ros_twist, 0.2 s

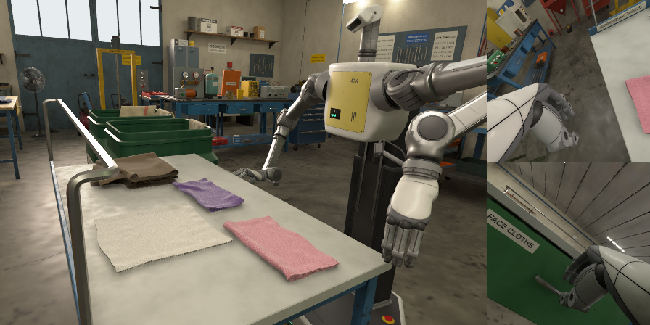R 399 -390 704, 80 7 -60, 60 5 80, 24, tips 15 31 134, 25 71 136, 6 71 135, -11 72 131. L 474 590 922, -14 -10 -98, -81 -55 17, 31, tips 15 -27 134, 25 -74 136, 7 -75 136, -11 -75 132. Base. Camera 977 976 1236, -40 -88 -26, -92 40 4

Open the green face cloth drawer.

right_twist: {linear: {x: 0.041, y: 0.011, z: -0.031}, angular: {x: 0.01, y: -0.08, z: -0.02}}
right_gripper: {position: 0.024}
right_thumb: {thumb_x: 0.000, thumb_y: 0.000, thumb_z: 0.000}
right_index: {index_x: 0.000, index_y: 0.000, index_z: 0.000}
right_middle: {middle_x: 0.000, middle_y: 0.000, middle_z: 0.000}
right_ring: {ring_x: 0.000, ring_y: 0.000, ring_z: 0.000}
left_twist: {linear: {x: 0.000, y: 0.000, z: 0.000}, angular: {x: 0.00, y: 0.00, z: 0.00}}
left_gripper: {position: 0.031}
left_thumb: {thumb_x: 0.000, thumb_y: 0.000, thumb_z: 0.000}
left_index: {index_x: 0.000, index_y: 0.000, index_z: 0.000}
left_middle: {middle_x: 0.000, middle_y: 0.000, middle_z: 0.000}
left_ring: {ring_x: 0.000, ring_y: 0.000, ring_z: 0.000}
cmd_vel: {linear: {x: 0.000, y: 0.000}, angular: {z: 0.00}}
